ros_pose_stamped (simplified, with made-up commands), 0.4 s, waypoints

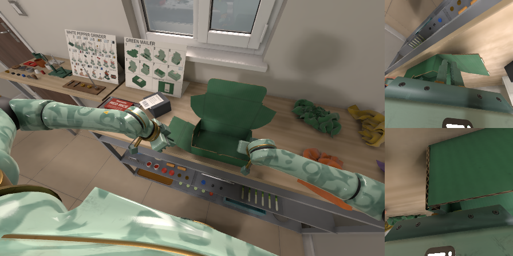R 492 -127 29, 58 0 -81, 0 100 0, 9. L 382 192 93, 35 -31 -88, 74 67 6, 10. Base. Head 17 52. Camera 122 23 564, 59 18 -78, 29 -96 0
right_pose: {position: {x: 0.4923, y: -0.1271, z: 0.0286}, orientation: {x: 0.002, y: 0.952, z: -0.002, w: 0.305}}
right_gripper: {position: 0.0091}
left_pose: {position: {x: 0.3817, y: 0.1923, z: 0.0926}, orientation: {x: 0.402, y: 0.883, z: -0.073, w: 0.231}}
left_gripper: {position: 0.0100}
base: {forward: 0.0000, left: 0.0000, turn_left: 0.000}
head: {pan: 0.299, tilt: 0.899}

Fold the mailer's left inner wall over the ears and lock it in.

right_pose: {position: {x: 0.4948, y: -0.1284, z: 0.0246}, orientation: {x: 0.004, y: 0.948, z: -0.003, w: 0.319}}
right_gripper: {position: 0.0000}
left_pose: {position: {x: 0.3758, y: 0.2115, z: 0.0526}, orientation: {x: 0.151, y: 0.914, z: -0.123, w: 0.357}}
left_gripper: {position: 0.0070}
base: {forward: 0.0000, left: -0.0002, turn_left: 0.000}
head: {pan: 0.296, tilt: 0.899}
